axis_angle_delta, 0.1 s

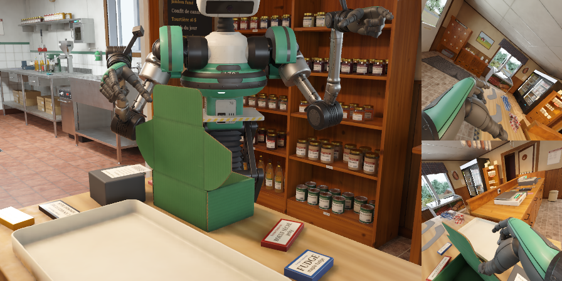R 542 -313 280, 55 54 -63, 77 -63 13, 53, tips 15 1 125, 15 94 126, 6 44 74, -10 40 65, -22 39 59. L 531 273 463, 81 -54 -23, -58 -81 -12, 72, tips 15 12 123, 16 -105 124, 6 -44 74, -10 -40 66, -21 -39 60. Base. Camera 1567 -266 403, -97 13 -22, 13 99 0

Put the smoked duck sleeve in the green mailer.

right position: 0.7 -5.1 -4.4; rotation: -0.47 0.81 -0.35 6.3; gripper: 5.6; thumb: 0.0 -0.2 0.0; index: 0.0 0.2 0.0; middle: 0.0 0.0 0.0; ring: 0.0 0.0 0.0; little: 0.0 0.0 0.0
left position: 0.0 0.0 0.0; gripper: 7.2; thumb: 0.0 0.0 0.0; index: 0.0 0.0 0.0; middle: 0.0 0.0 0.0; ring: 0.0 0.0 0.1; little: 0.0 0.0 0.0
base: 0.0 0.0 0.0
